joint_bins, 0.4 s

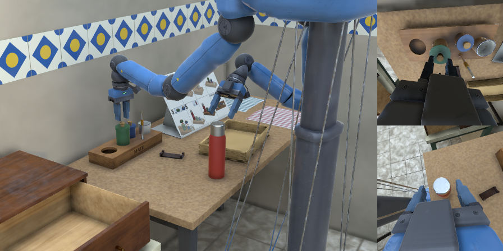R joints -37 -13 140 38 -98 -45, 242 80 258, -10 70 -71, 99 14 0, 76. L joints 0 40 62 0 -102 -3, 660 220 171, 0 0 -100, -4 -100 0, 32. Torso joints 754. Base. Camera -860 1402 866, 65 -67 -36, -72 -69 0

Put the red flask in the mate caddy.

124 126 121 125 137 126 206 128 128 128 128 128 128 86 128 128 128 128
